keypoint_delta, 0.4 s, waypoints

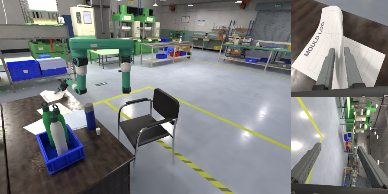R -218 533 1854, -10 22 97, 11 -97 23, 80. L -972 719 1535, -75 64 16, 22 0 98, 19. Base. Camera 1474, 2 43 90, 100 -4 0

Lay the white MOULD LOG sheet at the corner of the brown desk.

R500500500 L500521501504500519496500478 B500500500
